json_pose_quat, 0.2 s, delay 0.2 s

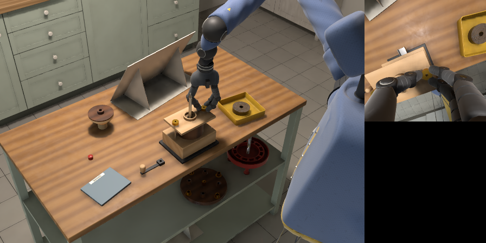R 621 -186 1018, 1 1 -100, -75 -66 -1, 13, tips 0 -18 175, 15 17 177, -15 18 177. Camera 24 1093 2122, 36 -67 -64, -87 -49 1
{"arm": {"position": [0.621, -0.186, 1.018], "rotation": [0.004, -0.911, 0.413, -0.002], "gripper": 0.013, "thumb": [0.000, -0.018, 0.175], "index": [0.015, 0.017, 0.177], "middle": [-0.015, 0.018, 0.177]}}

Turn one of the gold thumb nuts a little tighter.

{"arm": {"position": [0.621, -0.188, 1.018], "rotation": [0.003, -0.701, 0.714, -0.001], "gripper": 0.000, "thumb": [0.000, -0.002, 0.168], "index": [0.015, 0.005, 0.172], "middle": [-0.015, 0.004, 0.172]}}
